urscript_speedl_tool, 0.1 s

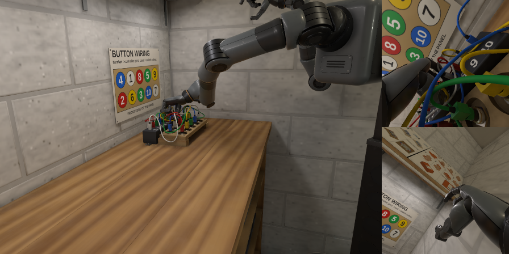R 256 -177 1301, -75 57 33, -53 -82 22, 43, tips 17 6 119, 27 87 120, 6 44 75, -13 40 67. L -125 304 1244, -41 87 -28, 88 29 -38, 0, tips 14 -37 107, 25 -57 112, 6 -45 64, -14 -43 57. Base. Camera 1226, -1 27 96, 100 2 0

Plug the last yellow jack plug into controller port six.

speedl(in_tool([0.000, 0.000, 0.000, 0.00, 0.00, 0.00]), a=5) # right
rq_move(140) # right
set_thumb([0.000, 0.000, 0.000]) # right
set_index([0.000, 0.000, 0.000]) # right
set_middle([0.000, 0.000, 0.000]) # right
set_ring([0.000, 0.000, 0.000]) # right
speedl(in_tool([-0.005, -0.001, -0.013, -0.08, 0.01, 0.02]), a=5) # left
rq_move(255) # left
set_thumb([0.000, 0.000, 0.000]) # left
set_index([0.000, 0.000, 0.000]) # left
set_middle([0.000, 0.000, 0.000]) # left
set_ring([0.000, 0.000, 0.000]) # left
set_base([0.000, 0.000, 0.00])
